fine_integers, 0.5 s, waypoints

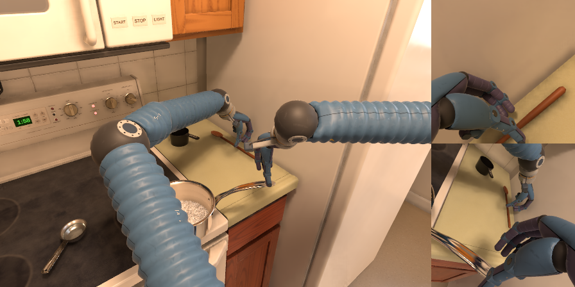R 581 272 164, 1 -2 -100, 96 29 0, 55, tips 15 6 144, 23 76 142, 6 76 142, -10 77 137. L 936 362 43, 5 -4 -100, -74 67 -7, 30, tips 15 -19 144, 23 -64 142, 6 -64 142, -9 -32 70. Camera -33 323 631, 84 12 -53, 15 -99 1
58085,27199,16365,18603,25062,-188,5470,1521,648,14366,2288,7603,14189,577,7634,14182,-1026,7739,13742,93589,36207,4343,-12575,28472,-937,2998,1487,-1910,14442,2338,-6411,14232,641,-6406,14202,-885,-3151,7001

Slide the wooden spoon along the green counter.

58044,27179,14970,18499,25154,-334,4677,1521,1148,14366,2288,7203,14189,577,7234,14182,-1026,7239,13742,94264,36342,2734,-12463,28565,-820,2662,1487,-2210,14442,2338,-6311,14232,641,-6306,14202,-952,-3152,7028
